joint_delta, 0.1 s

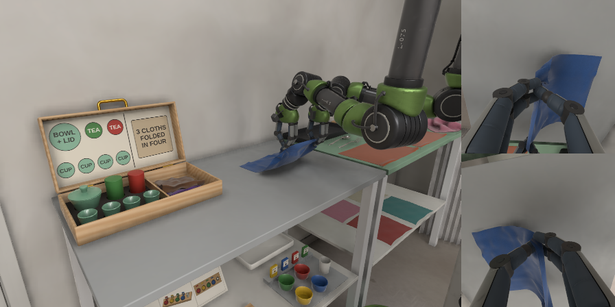R joints -24 -2 104 -19 -64 -151, 498 -76 946, 4 0 -100, -100 5 -4, 0, tips 0 -5 145, 12 1 147, -12 4 147. L joints -18 -4 110 -15 -67 -158, 496 116 973, 4 0 -100, 100 5 4, 0, tips 0 1 144, 12 -5 147, -12 -2 146. Torso joints 768. Base. Camera -183 898 1290, 74 -58 -32, -62 -78 -1

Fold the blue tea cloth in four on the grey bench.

R484464503468545536500t500523486i500481490m500480489 L486452507475563534501t500480487i500520490m500515492 B500500500
